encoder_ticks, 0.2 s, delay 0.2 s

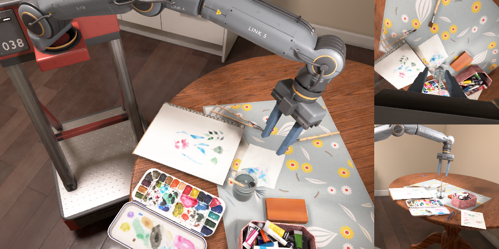R joints -42 60 43 -13 86 128, 659 468 170, 3 -26 -96, 99 12 0, 54. Torso joints 588. Camera 1039 70 897, -57 22 -79, 38 93 -1
1568,2732,2541,1904,3021,3499,54,588

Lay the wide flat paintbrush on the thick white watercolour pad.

1553,2713,2603,2058,2867,3574,54,588
